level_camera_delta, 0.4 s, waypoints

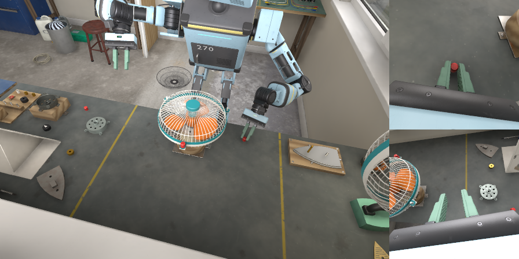R -272 502 749, -1 71 -71, -100 0 1, 31. L 268 775 625, -38 71 -60, -85 0 53, 16. Base. Camera 797, 3 76 65, 100 -4 0

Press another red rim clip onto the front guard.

R500500500 L483356507500532500484
